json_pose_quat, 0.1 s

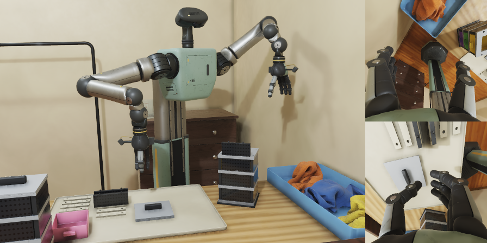R 232 -477 170, 0 1 -100, -75 66 1, 18, tips 0 -18 145, 23 17 147, 0 17 146, -23 17 147. L 481 201 446, 0 0 -100, 0 -100 0, 126, tips 0 76 145, 23 -74 147, 0 -74 147, -23 -74 147. Base. Camera 1373 -1314 607, -71 68 -17, 69 72 -3
{"right": {"position": [0.232, -0.477, 0.170], "rotation": [0.001, -0.413, 0.911, 0.006], "gripper": 0.018, "thumb": [0.000, -0.018, 0.145], "index": [0.023, 0.017, 0.147], "middle": [0.000, 0.017, 0.146], "ring": [-0.023, 0.017, 0.147]}, "left": {"position": [0.481, 0.201, 0.446], "rotation": [0.000, -1.000, 0.000, 0.001], "gripper": 0.126, "thumb": [0.000, 0.076, 0.145], "index": [0.023, -0.074, 0.147], "middle": [0.000, -0.074, 0.147], "ring": [-0.023, -0.074, 0.147]}, "base": [0.000, 0.000, 0.000]}

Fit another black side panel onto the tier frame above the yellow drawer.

{"right": {"position": [0.195, -0.510, 0.152], "rotation": [0.001, -0.436, 0.900, 0.003], "thumb": [0.000, -0.019, 0.145]}, "left": {"position": [0.481, 0.202, 0.446]}}
